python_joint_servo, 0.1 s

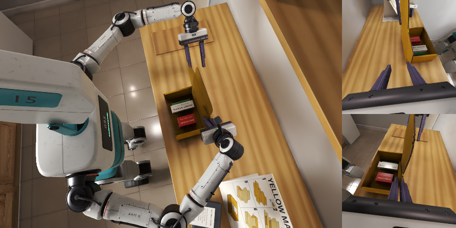R joints 86 29 -77 71 118 -75 -55, 546 -23 1001, -8 67 -74, 100 8 -4, 6. L joints 87 48 -78 58 124 -88 -73, 573 252 1002, 1 -67 -74, -100 -7 5, 56. Torso joints 338. Base. Camera 399 -259 1852, -1 33 -94, 98 -20 -8
right.servo_j([1.504, 0.508, -1.350, 1.239, 2.067, -1.313, -0.955])
right.gripper.move(0.006)
left.servo_j([1.525, 0.833, -1.361, 1.017, 2.172, -1.542, -1.269])
left.gripper.move(0.056)
torso.move(0.338)
base.move(0.000, 0.000, 0.000)

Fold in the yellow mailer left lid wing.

right.servo_j([1.503, 0.509, -1.350, 1.242, 2.066, -1.311, -0.952])
right.gripper.move(0.005)
left.servo_j([1.501, 0.904, -1.351, 1.187, 2.166, -1.474, -1.191])
